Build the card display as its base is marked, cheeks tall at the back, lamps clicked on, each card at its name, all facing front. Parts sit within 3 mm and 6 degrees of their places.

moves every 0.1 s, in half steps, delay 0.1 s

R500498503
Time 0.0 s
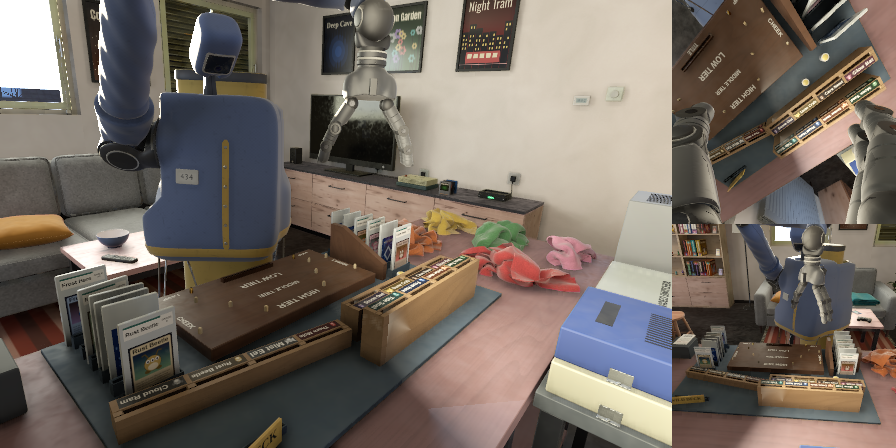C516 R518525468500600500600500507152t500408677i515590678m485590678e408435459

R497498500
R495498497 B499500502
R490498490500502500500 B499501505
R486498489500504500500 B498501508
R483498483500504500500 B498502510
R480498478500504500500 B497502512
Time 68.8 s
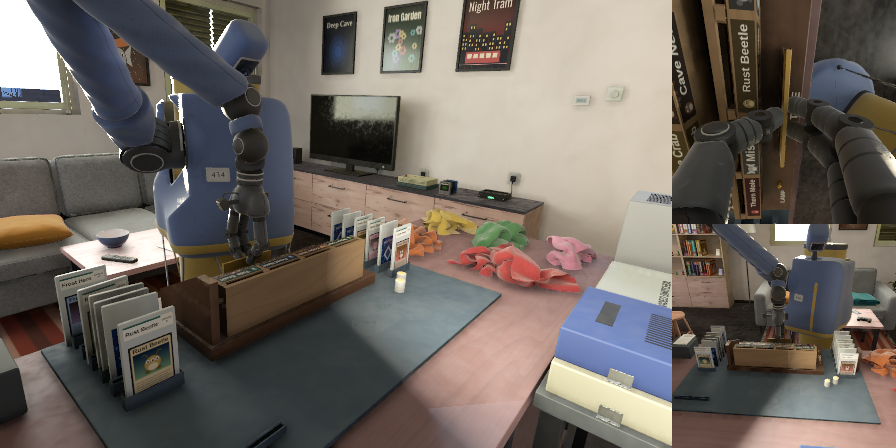C516 R452589477496600503426495567000t500489676i515511678m485511677e376438435

R501510502
hold
hold
hold
hold
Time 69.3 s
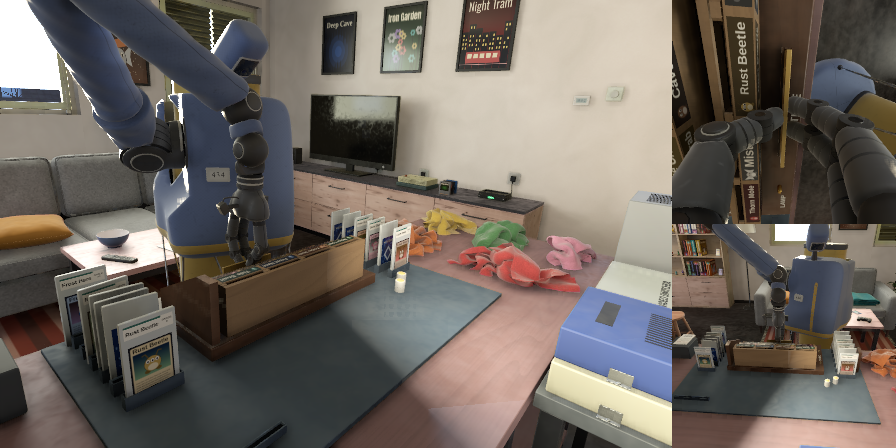C516 R452591477496600503426495567000t500490676i515511678m485512677e377439435

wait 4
Rt500509496i500492497m500492497
Rt500502500i500498500m500499500
Rt500499500i500501500m500501500
R501498502t500497500i500502500m500502500
Ri500502499m500502499
hold
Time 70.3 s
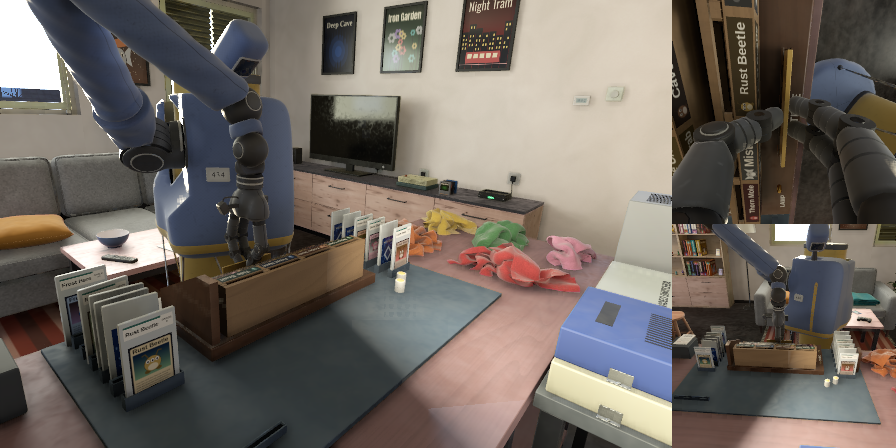C516 R452591477496600503426495567003t500488676i515514678m485514678e377439435

hold
Rt500497501
hold
R504494502t500496501
R504492502
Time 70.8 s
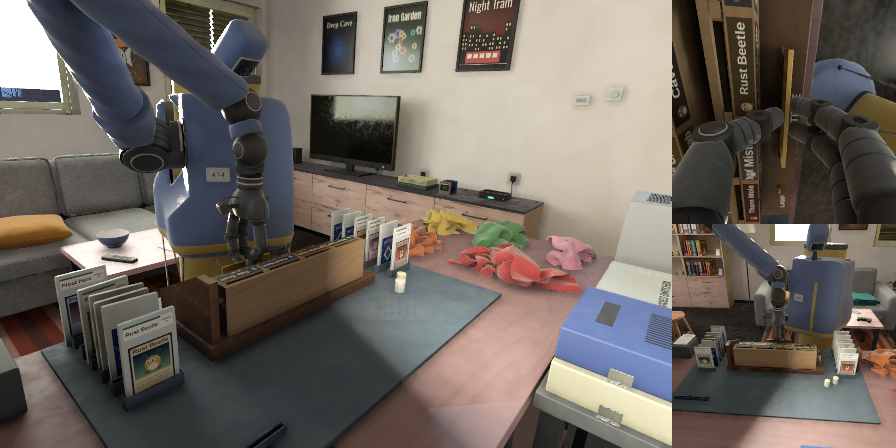C516 R452590477496600503426495567004t500488675i515515678m485515677e377439435

Rt500495501
R501498502m500499500
Rm500498500
hold
R501490502
R501470502
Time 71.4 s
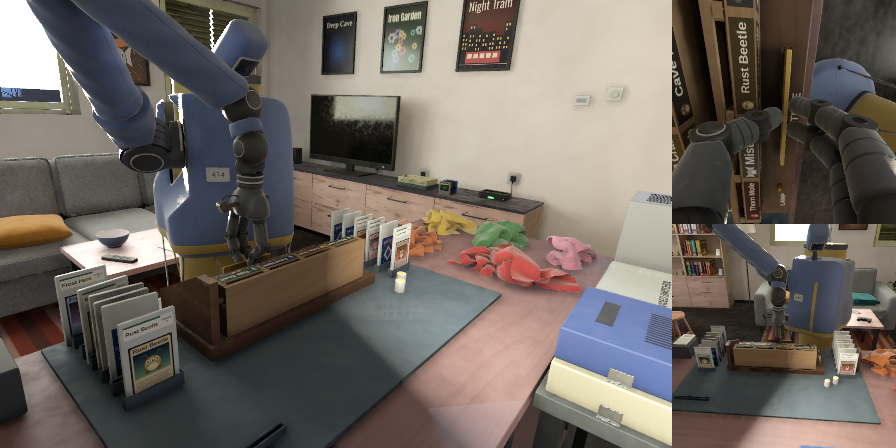C516 R452590477496600503426495567005t500487675i515515677m485514677e376438435

R501462502
R501474504m500500501e481508492
R503490503501500502500m500501501e489530473
Ri500500501e491540464
R501500502m500501500e491540466
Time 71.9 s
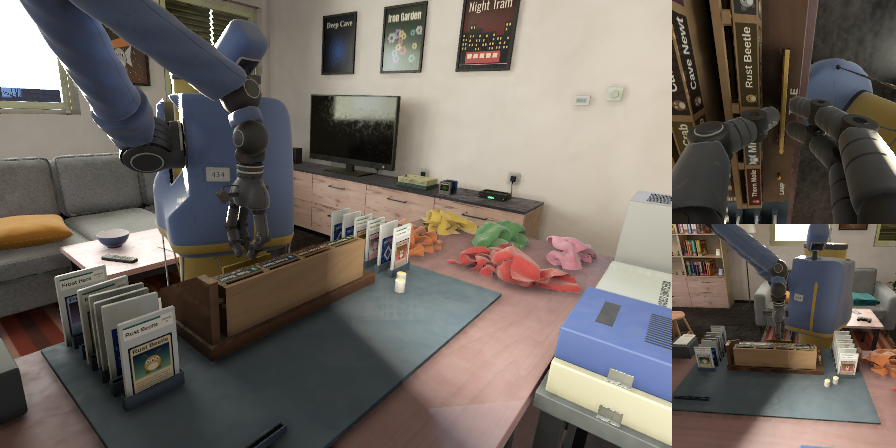C516 R453584477495600503426494567008t500484676i515515677m485514678e372441433

R506476508498502501500t500491500i500509500m500510500e487518484
R517434515498508501500i500510500e481482515
R542414530497520500500m500509500e502458534
R573428549497538500500i500504500e547460536
R598454564497550500500e590474532
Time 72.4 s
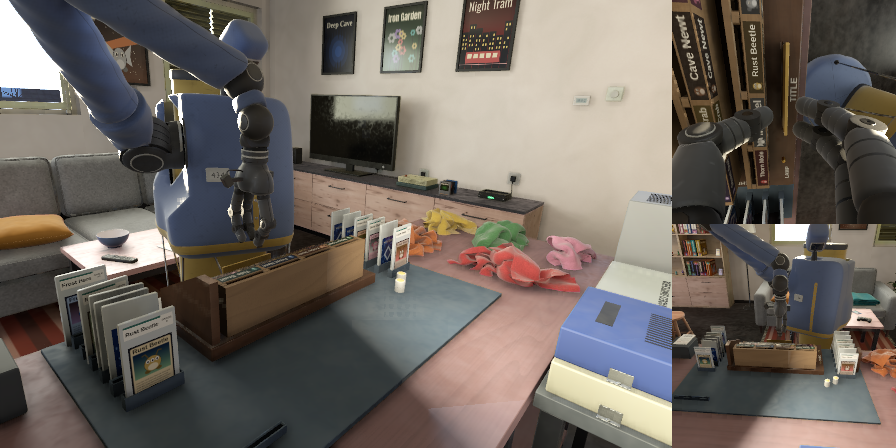C516 R458572480496600502433496574026t500475676i515524678m485523678e374436437

R609470571498554501500e608484531
R610476573497556500500e610492531
R609476574497558500500e609496533
R610476575496558498500e607500534
R610476575497558497500e606502538
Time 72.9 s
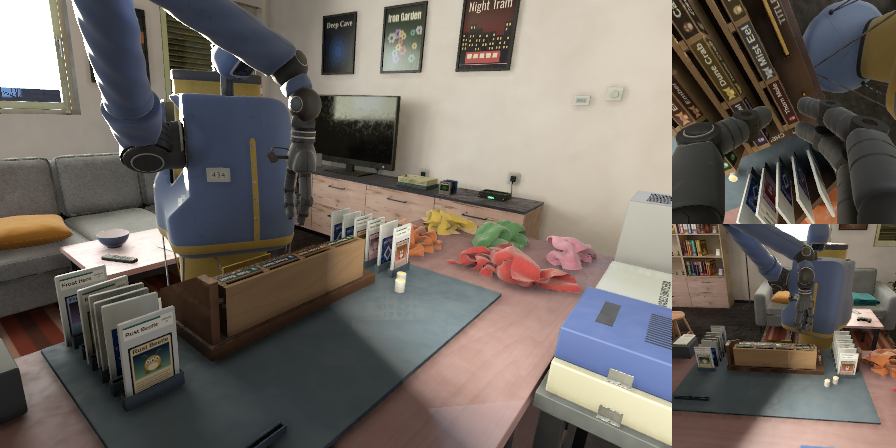C516 R486564498496600502477498597027t500475676i515524678m485524678e404433447

R610478575497558497500e602506541
R612476574499558498500e601508545
R612478574499556498500e599512549
R609476574497556497500e594514552
R608480572497556497500e594518555
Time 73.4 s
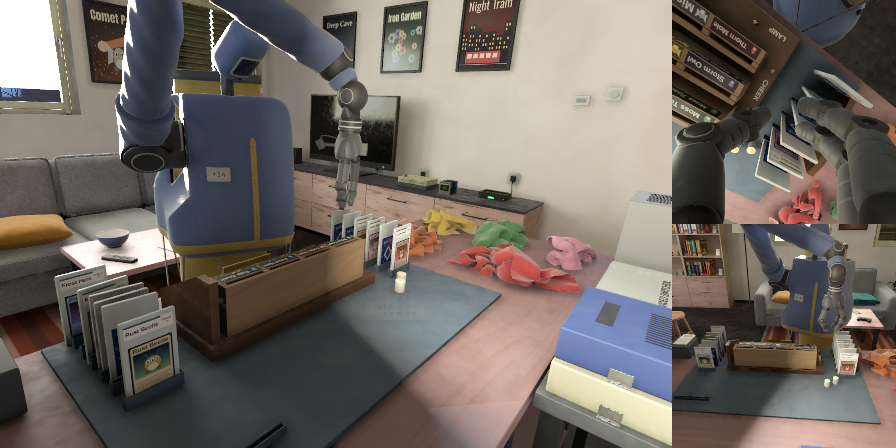C516 R515558517498600501528500596027t500475676i515524678m485524678e431434461

R605486572497556497500e591520558
R590508561497548497500e583528546
R564540544499534496500e571540525
R536556525500520497500e549542504
R513550510
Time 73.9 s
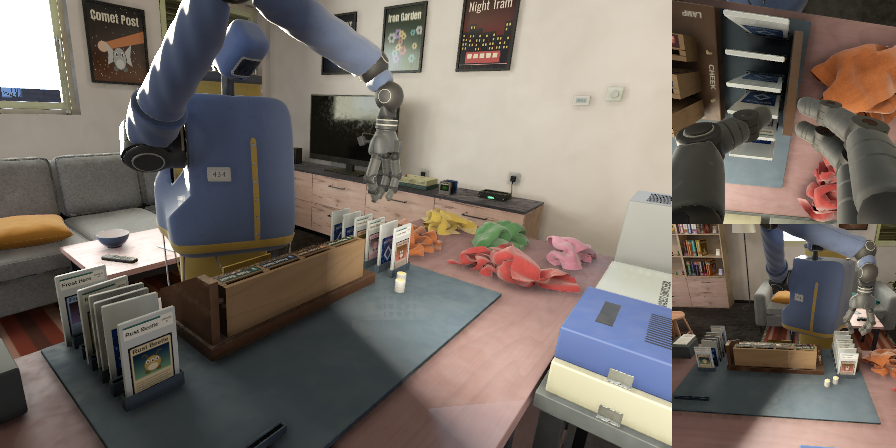C516 R537562532499600500564501577027t500475676i515524678m485525678e452442472

R500532503
R497512500
hold
R498498501
hold
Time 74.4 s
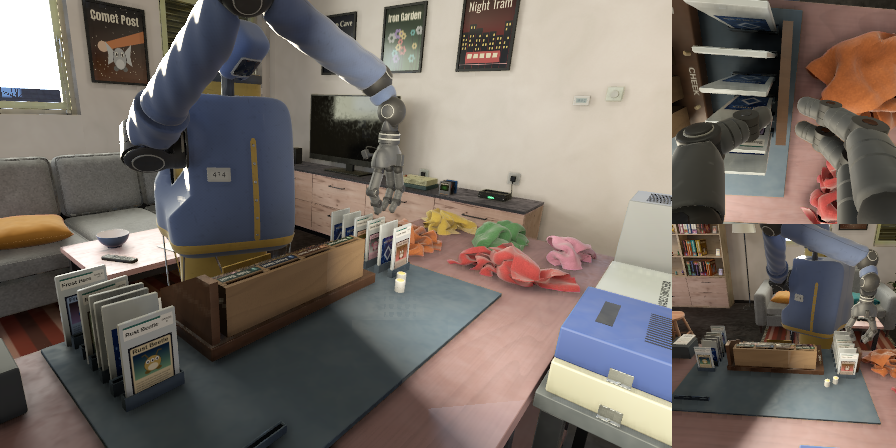C516 R538568533500600500565500576027t500475676i515524678m485525678e454444471

hold
hold
R497498500
hold
hold
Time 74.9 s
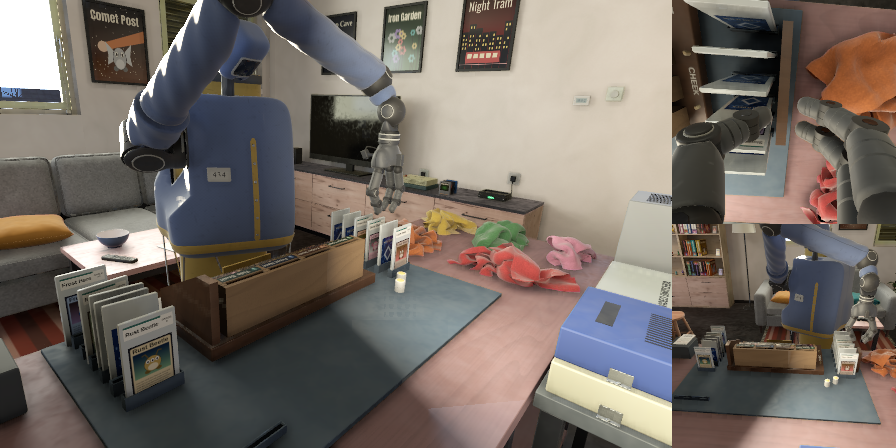C516 R538568533500600501565500576027t500475676i515524678m485525678e453444470

hold
hold
hold
R498518501499502498500
R500538500
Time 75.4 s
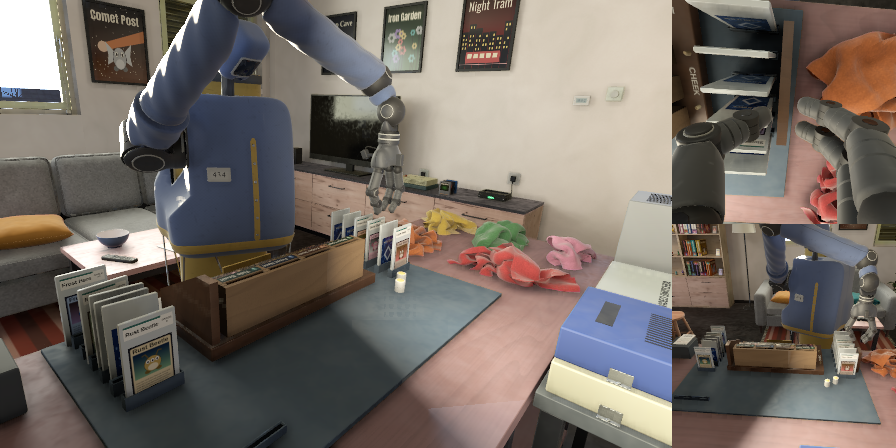C516 R538568533500600500565500576027t500475676i515524678m485525678e454445470

R500548500e525544480
R500544500e527556470
R500542503e524552473
R497542503
R497538503
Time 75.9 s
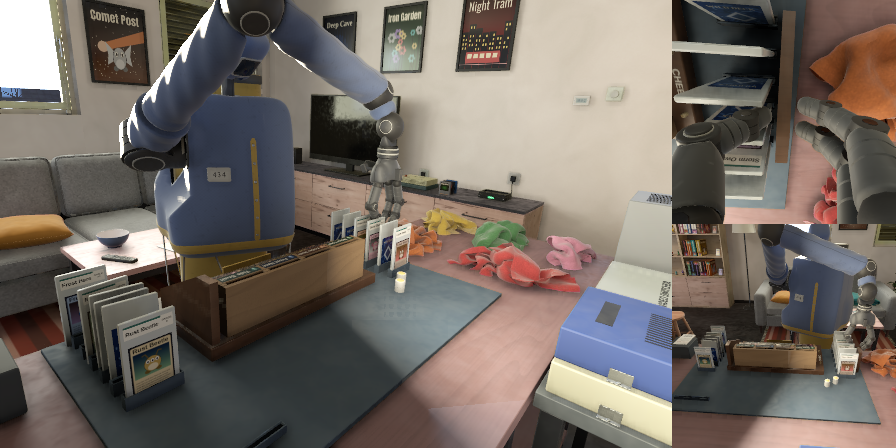C516 R539580532500600500566500575027t500475676i515524678m485525678e460456465

R498530501e516536485
R498516501e510530484
Re505518491
hold
Rt500504500i500496500m500497500
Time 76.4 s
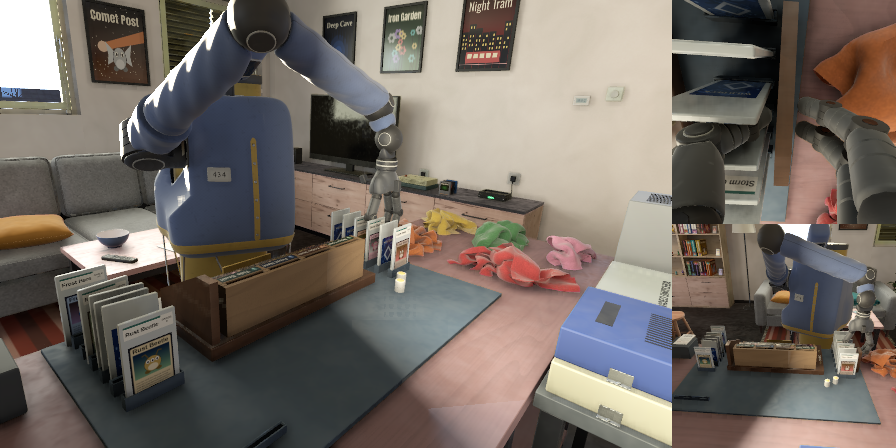C516 R538585532500600500566500575027t500475676i515524678m485525678e462461463

Rt500511500i500489500m500489500
Rt500507498i500494499m500494499
Rt500501500i500498500m500498500
Rt500502499i500498499m500499499
Rt500516494i500487496m500488496
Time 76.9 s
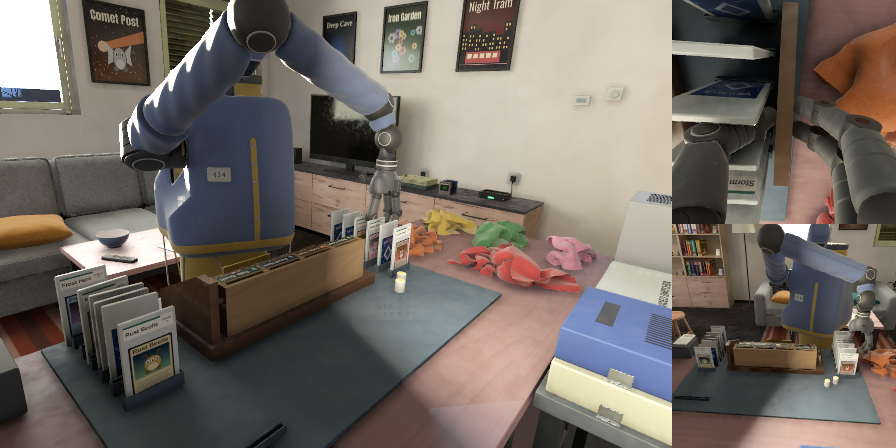C516 R538585533500600500566500575015t500481676i515518678m485519678e462461463

Rt500528486i500477490m500478491
Rt500533482i500473487m500473488
hold
Rt500531483
hold
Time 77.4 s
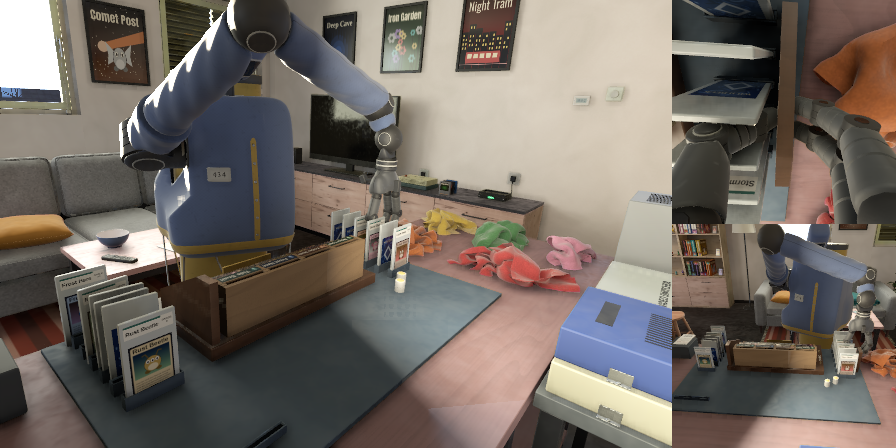C516 R538585533500600500566500575009t500485675i515516677m485516677e462461463

hold
R500488503
R501474504
R501452504
R498432504
R497404503
R498384501e460436520
